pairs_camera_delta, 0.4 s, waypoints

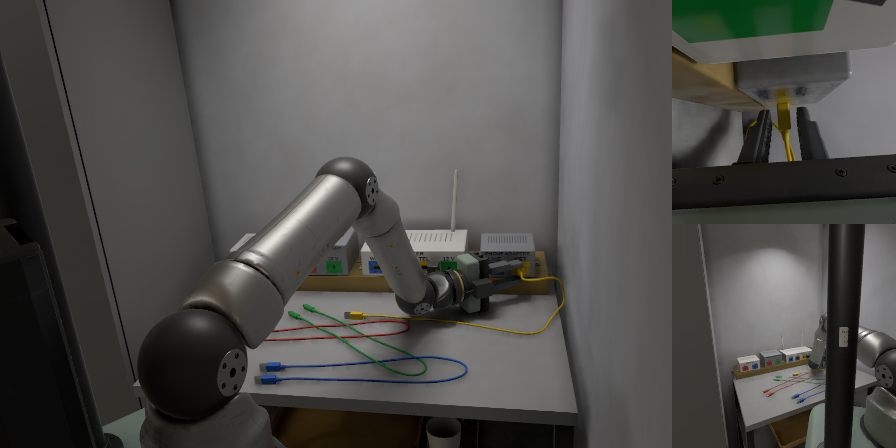R 367 99 1285, 95 -19 24, -10 -94 -34, 24. Base. Camera 621, -10 -94 -34

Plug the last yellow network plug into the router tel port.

position x=-49 y=-15 z=-36 rotation rx=-0.4 ry=-10.7 rz=+15.9 | base forward=+0 left=+0 turn_left=+0.0
